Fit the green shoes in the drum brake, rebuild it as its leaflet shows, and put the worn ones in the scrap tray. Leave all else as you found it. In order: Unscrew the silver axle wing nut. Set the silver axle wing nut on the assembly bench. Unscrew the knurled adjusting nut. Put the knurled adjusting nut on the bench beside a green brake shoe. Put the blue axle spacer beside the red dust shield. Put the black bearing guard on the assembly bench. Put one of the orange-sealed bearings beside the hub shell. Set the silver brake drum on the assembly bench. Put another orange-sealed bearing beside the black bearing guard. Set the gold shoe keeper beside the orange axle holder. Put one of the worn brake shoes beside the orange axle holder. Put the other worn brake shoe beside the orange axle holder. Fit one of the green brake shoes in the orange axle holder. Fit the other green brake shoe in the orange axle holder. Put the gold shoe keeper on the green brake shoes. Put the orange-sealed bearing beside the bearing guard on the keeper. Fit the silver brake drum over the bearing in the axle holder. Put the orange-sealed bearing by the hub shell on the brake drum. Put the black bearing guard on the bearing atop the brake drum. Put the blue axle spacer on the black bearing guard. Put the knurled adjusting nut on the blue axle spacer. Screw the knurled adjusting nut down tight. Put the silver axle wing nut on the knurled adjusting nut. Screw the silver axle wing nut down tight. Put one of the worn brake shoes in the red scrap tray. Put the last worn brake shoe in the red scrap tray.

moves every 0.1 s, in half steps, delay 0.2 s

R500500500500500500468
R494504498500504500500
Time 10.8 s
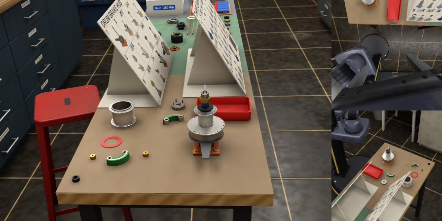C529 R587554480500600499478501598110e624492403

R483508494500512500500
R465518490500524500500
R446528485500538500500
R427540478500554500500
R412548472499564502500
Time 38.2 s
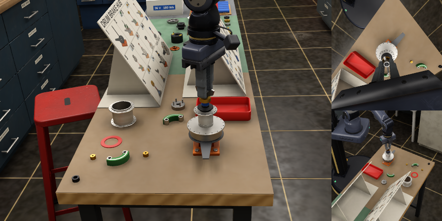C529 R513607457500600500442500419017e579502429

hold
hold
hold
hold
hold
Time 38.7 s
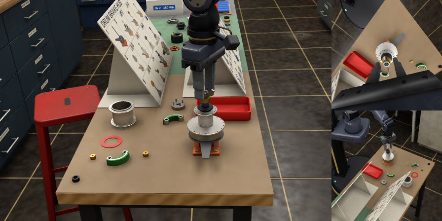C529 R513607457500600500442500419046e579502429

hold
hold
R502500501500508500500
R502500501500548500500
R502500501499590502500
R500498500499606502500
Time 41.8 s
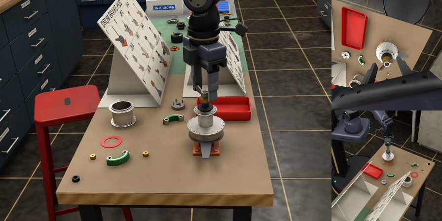C529 R513607457500600500524500403057e579502429

R503498499499564502460
R503500499500520500460
R500500500500502500460
R500498500500500500466
hold
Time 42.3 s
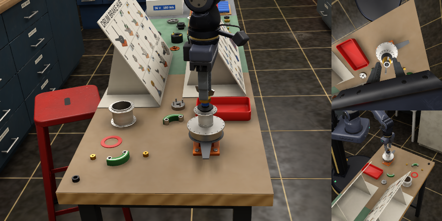C529 R513607457500600500476500403025e579502429

hold
hold
R502500501500492500500
R502500501500452500500
R502500501501410498500
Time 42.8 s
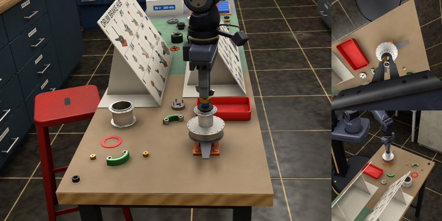C529 R513607457500600500476500403016e579502429

R502500501501392498500
R502498501502386501500
R502498501502388501500
R502498501503388499500
R502498501503388499500
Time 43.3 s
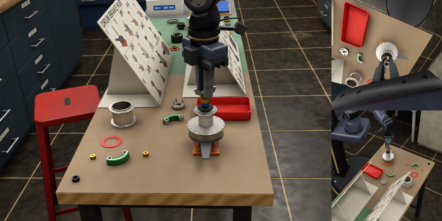C529 R513607457500600500569500427016e580502429

R500498500502388501500
R500498500500386500500
R500498500503388499500
R500498500502388501500
R500498500500386500500
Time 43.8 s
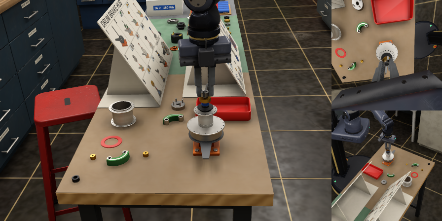C529 R513607457500600500597500526016e579502429

R500498500503386499500
R500498500502388501500
R500498500500386500500
R500498500503388499500
R500498500502386501500
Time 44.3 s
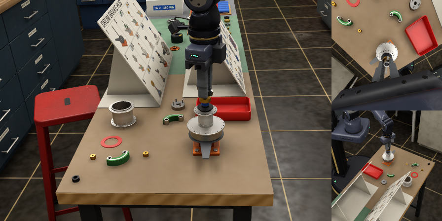C529 R513607457500600500523500597016e580502429

R500498500502388501500
R500498500503388499500
R500498500503388499500
R500498500502388501500
R500498500500386500500
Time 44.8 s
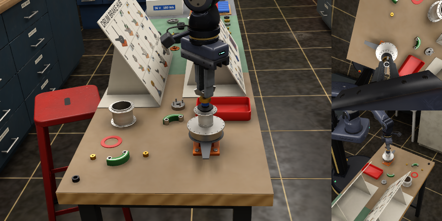C529 R513607457500600500426500567016e579502429

R500498500502386501500
R500498500502388501500
R500498500502388501500
R500498500502396501500
R500496500500436500500
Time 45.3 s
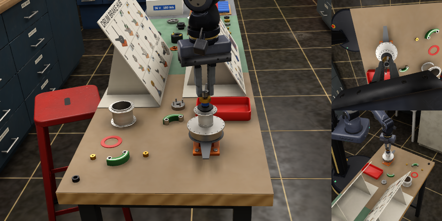C529 R513607457500600500406500466016e579502429

R503494499500478500500
R502494501
hold
hold
hold
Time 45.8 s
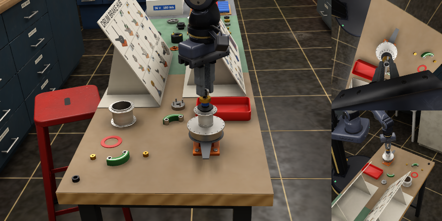C529 R513606457500600500420500440016e580502429

R503486499
R503472499
R505468493500506500500
R509476486500518500500
R516500474500540500500
R523524460498562499500
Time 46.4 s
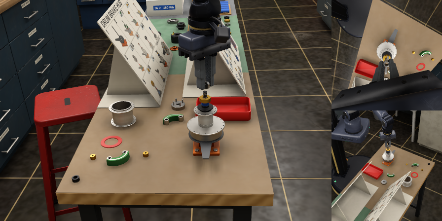C529 R514600456500600500416500446016e583500427

R527542448498580499500
R532548441500592500500
R535550438499594502500
R535550438497596501500
R535550440498596499500
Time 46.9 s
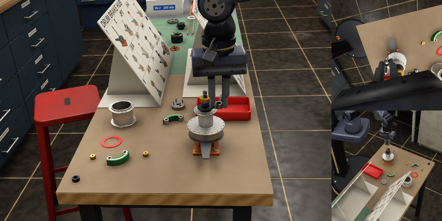C529 R520610443500600500401500510016e585499423

R535552438498596499500
R531554443499594502500
R528558453497588501500
R518572468498556499500
R508578484
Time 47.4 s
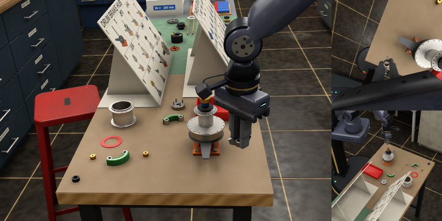C529 R530624427500600501446499584016e583499418

R505564493
R503540499499500502500
R502522501
R500512500
R500504500
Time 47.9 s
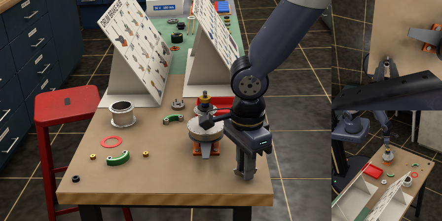C529 R532641423500600500460500592016e570506419

hold
hold
R500502500500500500510
R500500500500500500512
hold
R502494501
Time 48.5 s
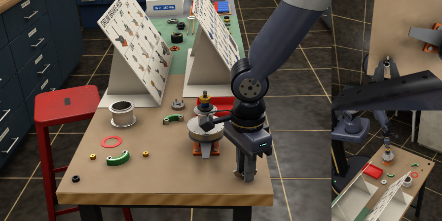C529 R532641423500600500461500592022e570506418

R502484501
R501468503500500500511
R501444504
R497426508500506500500
R493432514500538500500
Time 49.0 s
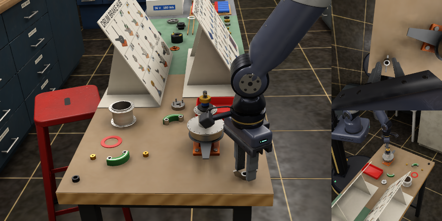C529 R532636423500600500460500592039e576503418

R488448521500570500500
R485460529498588499500
R483462534500596500500
R483466534500594500500
R481466534499596502500
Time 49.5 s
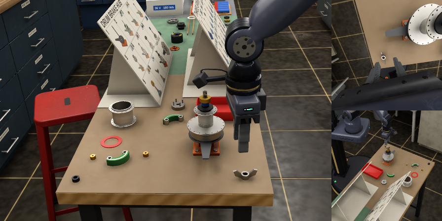C529 R528621429500600500515500599039e585498419

R481466534499596502500
R481464536500596500500
R483464536498598499500
R483466534500596500500
R481466534500594500500
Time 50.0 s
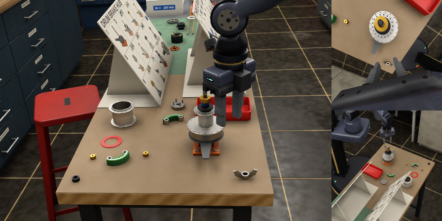C529 R523611439500600500588500548039e587498422

R481464534499596502500
R483464534499596502500
R483466534500596500500
R483468534500598500500
R485472531500596500500
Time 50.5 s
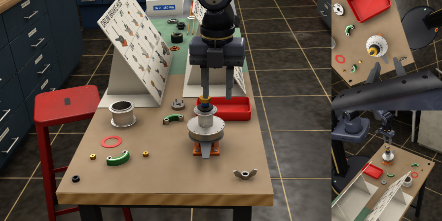C529 R518601448500600500591500459039e587498424

R487484525500588500500
R489498519499578502500
R492522516499550502500
R493544514500518500500
R495556509
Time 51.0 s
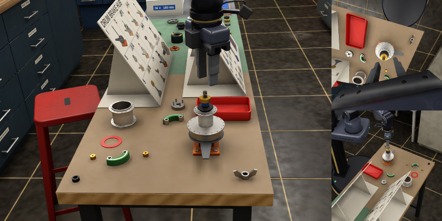C529 R514597455500600500533500405039e584500427

R499552504
R502534501
R502516501500500500461
R500506500
hold
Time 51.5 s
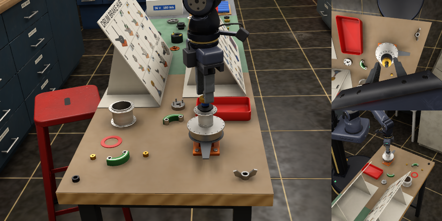C529 R513610457500600500529500404038e578503430

hold
R502498501502492501500
R502498501502450501500
R502498501500406500500
R500498500500386500500
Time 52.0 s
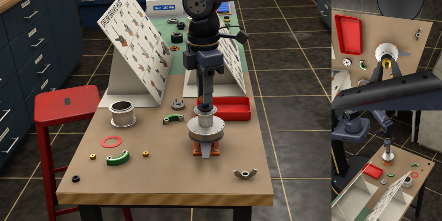C529 R513610457500600500536500407024e578503430

R500498500502382501500
R500498500502382501500
R500498500502384501500
R500498500502384501500
R500498500503382499500
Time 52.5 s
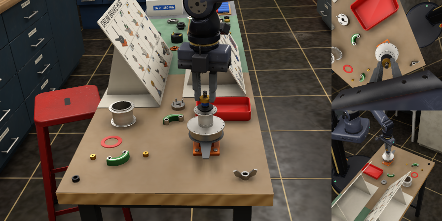C529 R513610457500600500599500487024e578503430

R500498500503384499500
R500498500502382501500
R500498500502384501500
R500498500503382499500
R500498500503384499500
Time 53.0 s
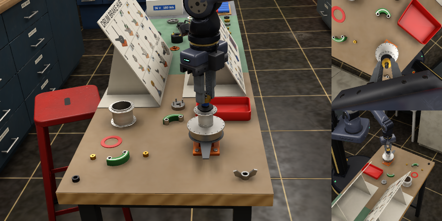C529 R513610457500600500554500584024e578503430

R500498500502384501500
R500498500502384501500
R500498500502382501500
R500498500502384501500
R500498500502382501500
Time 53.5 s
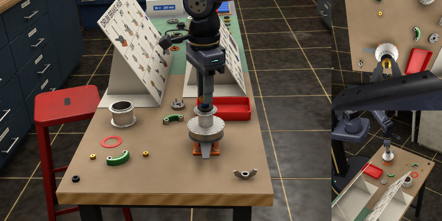C529 R513610457500600499449501586024e578503430

R500498500504384501500
R500498500504384501500
R500498500502382501500
R500498500502384501500
R500498500502382501500
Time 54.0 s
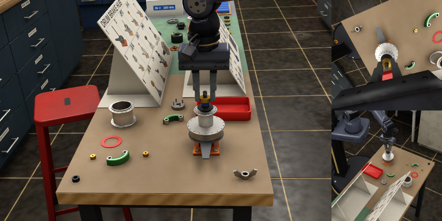C529 R513610457500600500400500491024e578503430

R500498500500392500500
R500498500500434500500
hold
hold
hold
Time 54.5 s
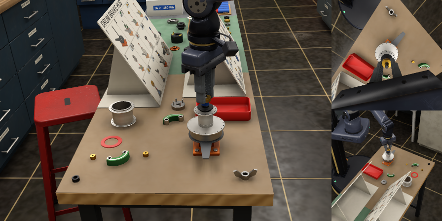C529 R513610457500600500442500419024e578503430

R500498500502500501515
hold
R503500499500500500500
hold
R502500501500526500500
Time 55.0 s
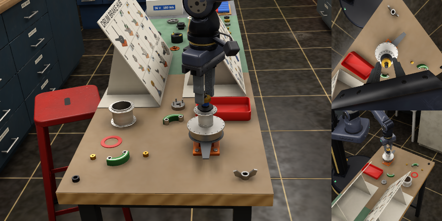C529 R513610457500600500442500419039e578503429

R502498501500570500500
R503498499497600501500
R503500499497610501500
R502500501500610500500
R500500500500610500500
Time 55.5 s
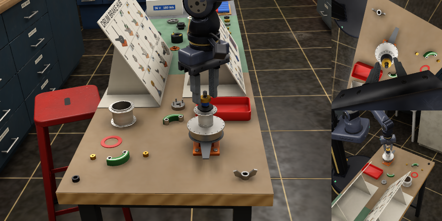C529 R513610457500600500407500462039e578503430

R500498500500610500500
R502498501498610499500
R503500499497612501500
R500500500499612502500
R500498500500612500500
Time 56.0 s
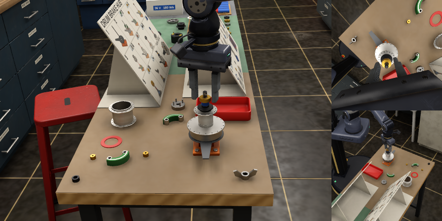C529 R513610457500600500415500553039e578503430

R500498500500610500500
R503500499499610502500
R503500499499610502500
R502498501497610501500
R500498500497610501500
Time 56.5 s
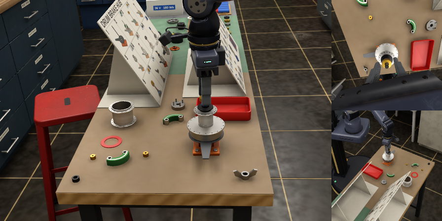C529 R513610457500600500515500599039e578503429

R500500500498612499500
R502500501500612500500
R502498501500608500500
R501498498499610502500
R500500500499612502500
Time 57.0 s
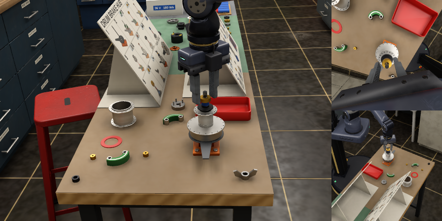C529 R513610457500600500594500535039e578503430

R502500501499612502500
R502498501497610501500
R503498499497610501500
R500500500500610500500
R500500500500612500500
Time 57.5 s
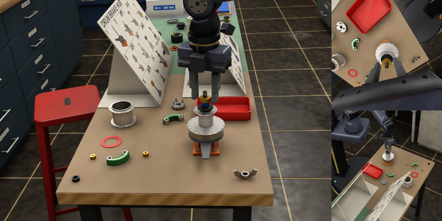C529 R513610457500600500577500436039e578503430

R500500500500586500461
R502498501500538500500
R503498499500510500500
hold
hold
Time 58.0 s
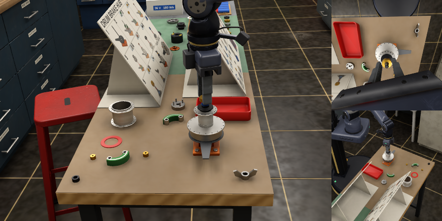C529 R513610457500600500516500401025e578503430

hold
R502498501500474500500
R502498501500430500500
R502498501500400500500
R502498501500392500500
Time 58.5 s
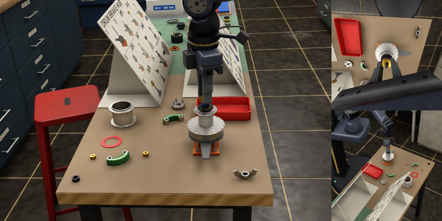C529 R513610457500600500541500409024e578503430

R502498501502390501500
R502498501502388501500
R502498501503390499500
R502498501503388499500
R500498500502390501500
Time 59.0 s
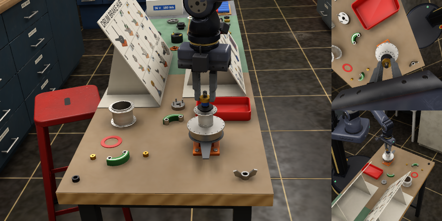C529 R513610457500600500599500490024e578503430

R500498500500390500500
R500500500503390499500
R500500500502388501500
R500500500502390501500
R500500500503388499500
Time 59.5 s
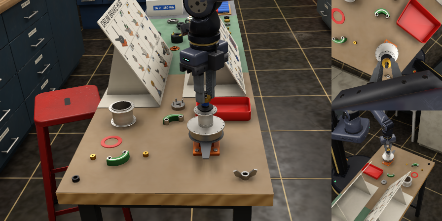C529 R513610457500600500558500581024e578503430

R500500500503390499500
R500500500503390499500
R500500500502390501500
R500500500502388501500
R500500500502390501500
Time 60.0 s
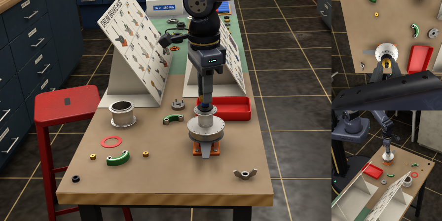C529 R513610457500600499457500590024e578503430

R500500500502388501500
R500500500502388501500
R500500500502390501500
R500500500502390501500
R501500498502390501500
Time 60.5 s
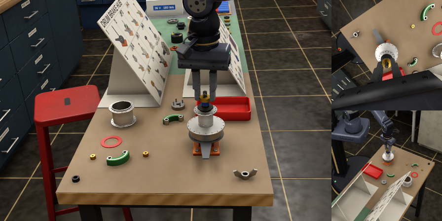C529 R513610457500600499400500507024e578503430

R501500498502390501500
R501500498502390501500
R501500498502414501500
R501500498502460501500
hold
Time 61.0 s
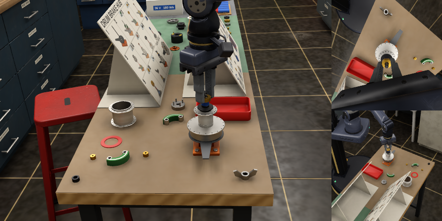C529 R513610457500600500438500421024e578503430

hold
R502500501500500500515
hold
hold
hold
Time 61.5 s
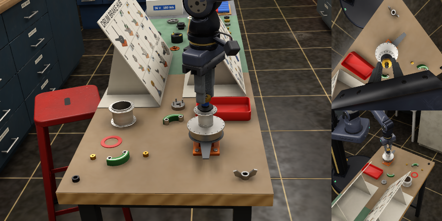C529 R513610457500600500442500418037e578503430

R501498498500510500500
R501500498500548500500
R500500500499588502500
R502500501499606502500
R502498501500612500500
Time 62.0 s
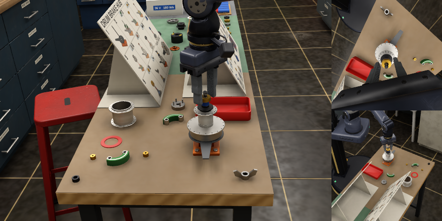C529 R513610457500600500418500443039e578503430

R502498501498610499500
R502500501497610501500
R502500501499612502500
R501498498500610500500
R501498498500610500500
